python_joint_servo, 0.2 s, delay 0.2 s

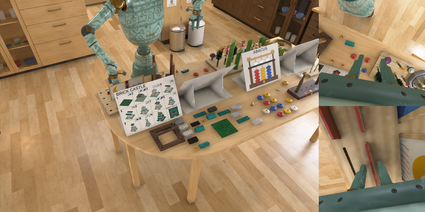R joints 47 72 -89 86 90 -54 133, 332 -487 46, 0 0 -100, 99 -15 0, 28. L joints 75 63 -71 123 125 -120 99, 376 277 330, 0 0 -100, 1 100 0, 40. Torso joints 429. Base. Camera 1681 -1052 1209, -59 42 -69, 60 80 -2
right.servo_j([0.819, 1.248, -1.551, 1.492, 1.569, -0.938, 2.315])
right.gripper.move(0.028)
left.servo_j([1.311, 1.099, -1.235, 2.154, 2.190, -2.089, 1.727])
left.gripper.move(0.040)
torso.move(0.429)
base.move(0.000, 0.000, 0.000)

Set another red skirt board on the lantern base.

right.servo_j([0.820, 1.249, -1.551, 1.493, 1.571, -0.940, 2.314])
right.gripper.move(0.000)
